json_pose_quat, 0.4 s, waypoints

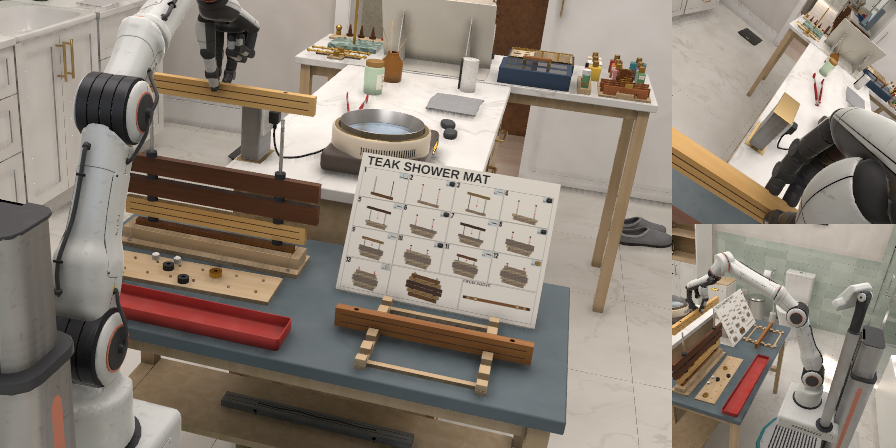R 704 63 400, 0 0 -100, 100 2 0, 12, tips 21 51 176, 34 84 178, 8 84 177, -14 60 80, -31 59 72. Base. Camera -881 -625 856, 88 23 -41, 28 -96 7
{"arm": {"position": [0.704, 0.063, 0.400], "rotation": [0.003, 0.699, 0.715, 0.000], "gripper": 0.012, "thumb": [0.021, 0.051, 0.176], "index": [0.034, 0.084, 0.178], "middle": [0.008, 0.084, 0.177], "ring": [-0.014, 0.060, 0.080], "little": [-0.031, 0.059, 0.072]}, "base": [0.000, 0.000, 0.000]}

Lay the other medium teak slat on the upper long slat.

{"arm": {"position": [0.699, 0.064, 0.393], "rotation": [0.007, 0.699, 0.715, -0.002], "gripper": 0.000, "thumb": [0.025, 0.085, 0.162], "index": [0.030, 0.066, 0.171], "middle": [0.008, 0.068, 0.170], "ring": [-0.015, 0.060, 0.079]}}
